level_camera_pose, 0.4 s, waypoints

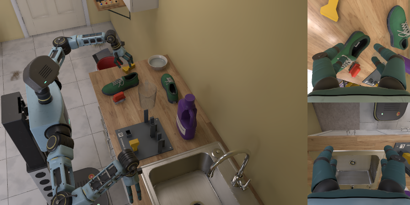R -93 1207 585, 0 100 0, -35 0 94, 112, tips 19 -66 131, 19 66 131, -19 66 131, -19 -66 131. L -179 1258 1477, 36 93 -10, 88 -38 -30, 66, tips 18 41 131, 19 -41 131, -19 -41 131, -19 41 131. Base. Camera 2325, 1 74 67, 100 -1 0
R477802396500600500465500594112t500500500i500500500m500500500r500500500 L455815619536593490588462470066t500500500i500500500m500500500r500500500 B500500500

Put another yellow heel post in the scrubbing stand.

L452830642530592525572495430066t500501500r500501500
